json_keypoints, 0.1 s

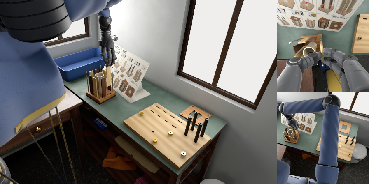R 693 114 1035, -2 -6 -100, -26 -96 7, 0, tips 0 -12 176, 15 10 178, -15 10 178. Camera -178 -670 1611, 70 44 -56, 56 -83 5
{"arm": {"points": [695.6, 121.6, 1154.8, 695.5, 123.5, 1034.4, 690.2, 104.1, 1035.7], "thumb": [0.0, -12.3, 176.2], "index": [15.2, 10.2, 177.8], "middle": [-15.2, 10.3, 178.0]}}

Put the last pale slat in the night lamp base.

{"arm": {"points": [694.2, 120.4, 1108.6, 693.9, 123.4, 988.2, 690.7, 103.7, 989.4], "thumb": [0.0, 5.6, 167.5], "index": [15.2, -3.8, 171.1], "middle": [-15.2, -3.7, 172.0]}}
